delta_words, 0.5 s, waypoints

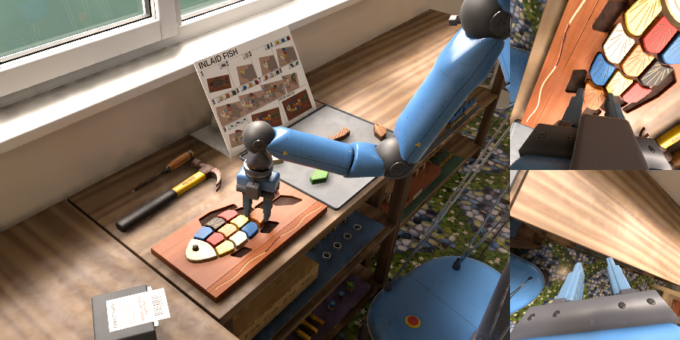R 667 676 1548, -19 88 44, 16 -42 89, 42. L 16 834 958, 0 100 0, -94 0 33, 40. Base. Camera 876, 1 59 81, 100 -1 0

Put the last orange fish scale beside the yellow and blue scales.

R right 0 L right 0 open 15 B500500500
